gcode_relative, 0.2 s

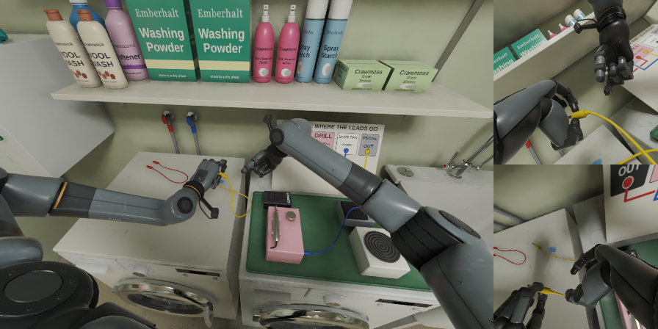R 583 173 179, -51 70 -50, 62 -10 -77, 17, tips 17 23 124, 26 69 125, 6 44 75, -13 41 67. L 561 265 163, 73 -3 -69, -69 1 -73, 2, tips 16 -32 107, 25 -55 108, 6 -45 63, -14 -42 56. Base. Camera 130 27 629, 71 23 -66, 31 -95 0

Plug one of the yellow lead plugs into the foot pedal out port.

T1 G91 G1 X-1.9 Y21.3 Z2.2 A0.5 B2.0 C-0.2 S17.0
T2 G91 G1 X0.0 Y0.0 Z0.0 A0.0 B0.0 C0.0 S0.1
